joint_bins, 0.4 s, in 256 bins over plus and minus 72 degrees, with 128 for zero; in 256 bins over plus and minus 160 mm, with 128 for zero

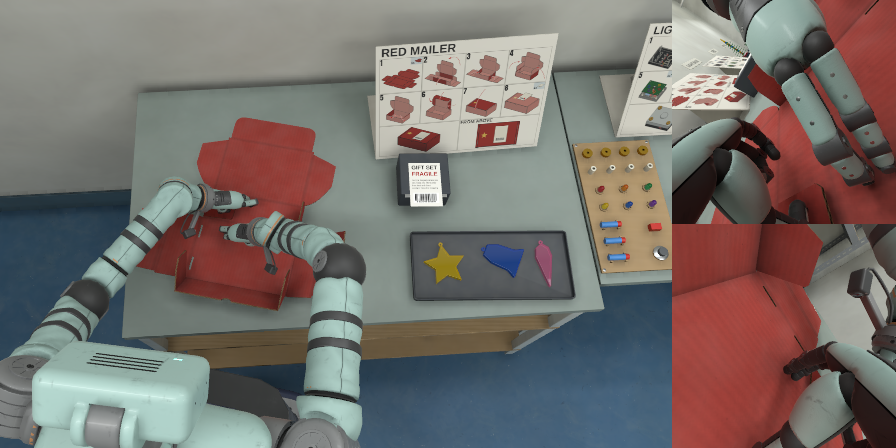R joints 94 15 -126 67 13 9 67, 508 57 12, 21 2 -98, 2 100 2, 81, tips 12 -11 103, 17 87 105, 4 90 105. L joints 41 19 -23 64 79 -62 -42, 583 88 14, 21 -9 -97, -36 92 -17, 30, tips 13 -10 91, 13 -68 91, 5 -37 62. Torso joints 254. Base. Camera 66 -250 1395, 35 7 -93, 20 -98 1

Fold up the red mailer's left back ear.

128 128 128 128 128 128 128 228 129 130 129 128 128 128 128 128 128 127 133 132 139 130 118 137 95 128 128 128 128 128 128 128 128 128 129 128 128 128
